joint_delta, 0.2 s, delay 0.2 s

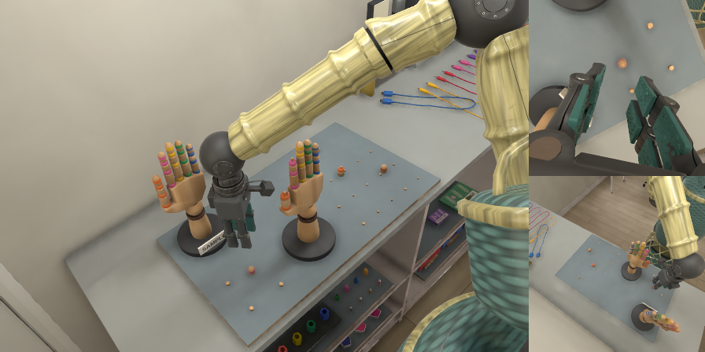R joints 145 9 50 109 -37 -60 16, 596 91 155, -1 0 -100, -73 68 0, 36. Torso joints 427. Camera 26 308 892, 64 -33 -69, -54 -83 -11

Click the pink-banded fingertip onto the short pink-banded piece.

R486445446518514592645500
